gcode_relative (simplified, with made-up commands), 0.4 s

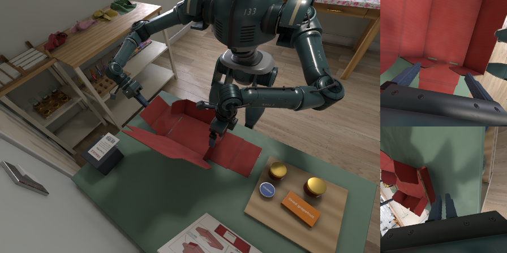R 499 -263 60, -1 61 -79, 2 -79 -61, 10. L 499 135 101, 0 -17 -98, -100 -1 0, 108. Base. Camera 855 338 704, -43 -42 -80, -55 82 -14

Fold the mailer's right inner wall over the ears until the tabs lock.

T1 G91 G1 X1.9 Y17.2 Z0.1 A2.9 B-0.2 C0.1 S13.1
T2 G91 G1 X0.0 Y0.0 Z0.0 A0.0 B0.0 C0.0 S109.0
